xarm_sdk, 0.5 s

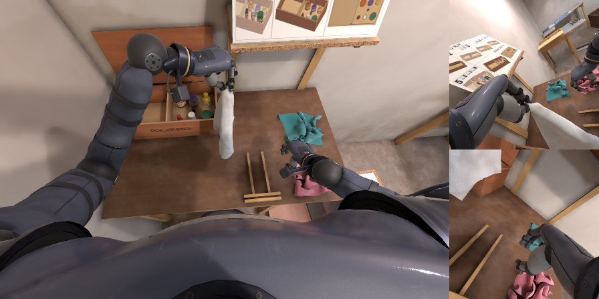R 341 -266 128, 7 3 -100, 100 1 7, 33, tips 15 23 125, 24 71 125, 6 71 125, -10 41 66, -21 39 59. L 473 -56 392, 12 -35 -93, -30 88 -37, 0, tips 14 -37 122, 23 -45 124, 6 -44 124, -10 -43 56, -22 -42 51. Base. Head -6 66. Camera 109 -6 781, 41 -4 -91, -10 -100 0
right.set_servo_cartesian([341.2, -265.9, 128.3, 175.7, -1.6, 90.7])
right.set_gripper_position(296)
right.move_thumb(15.2, 22.6, 124.7)
right.move_index(23.6, 71.0, 125.5)
right.move_middle(6.5, 71.1, 125.0)
right.move_ring(-9.6, 40.5, 65.6)
right.move_little(-21.1, 38.9, 59.5)
left.set_servo_cartesian([472.9, -56.1, 391.8, -158.1, 0.2, -161.1])
left.set_gripper_position(0)
left.move_thumb(14.1, -36.9, 122.3)
left.move_index(23.3, -45.1, 123.9)
left.move_middle(5.8, -43.8, 123.9)
left.move_ring(-10.0, -42.6, 56.1)
left.move_little(-21.7, -41.6, 51.2)
base.move(0.0, 0.0, 0.0)
head.move(-5.7, 65.8)

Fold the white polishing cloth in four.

right.set_servo_cartesian([360.2, -236.4, 160.3, 180.3, -13.4, 96.6])
right.set_gripper_position(356)
right.move_thumb(15.3, 19.1, 124.7)
right.move_index(23.6, 74.4, 125.4)
right.move_middle(6.4, 74.4, 125.0)
right.move_ring(-9.7, 40.7, 65.2)
right.move_little(-20.8, 38.9, 59.5)
left.set_servo_cartesian([463.3, -47.8, 392.2, -158.2, 0.1, -174.0])
left.move_thumb(21.3, -76.0, 99.4)
left.move_index(15.6, -25.7, 112.7)
left.move_middle(3.0, -26.0, 110.6)
left.move_ring(-10.1, -42.9, 55.9)
left.move_little(-21.1, -40.8, 51.5)
base.move(0.1, 0.0, 0.0)
